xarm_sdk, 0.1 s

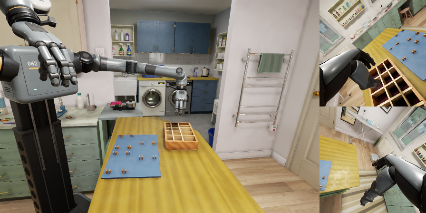R 516 -187 1304, 0 0 -100, 100 0 0, 96, tips 17 -13 122, 29 106 123, 6 107 125, -18 107 121. L 608 442 1043, 2 -13 -99, -47 87 -12, 46, tips 16 -15 123, 26 -78 125, 6 -78 125, -13 -41 67. Base. Camera 960 -423 1363, -46 84 -30, 87 49 2
right.set_servo_cartesian([515.9, -187.4, 1304.1, -180.0, 0.0, 90.0])
right.set_gripper_position(850)
right.move_thumb(16.9, -12.7, 121.9)
right.move_index(29.1, 106.0, 123.5)
right.move_middle(5.6, 107.0, 124.6)
right.move_ring(-18.0, 106.8, 121.1)
left.set_servo_cartesian([607.6, 442.1, 1043.3, -173.1, -2.6, -152.1])
left.set_gripper_position(412)
left.move_thumb(16.5, -15.1, 123.4)
left.move_index(26.4, -78.3, 124.9)
left.move_middle(5.6, -77.9, 125.0)
left.move_ring(-13.1, -40.6, 66.9)
base.move(0.0, 0.0, 0.0)

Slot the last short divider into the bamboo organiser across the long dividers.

finish()
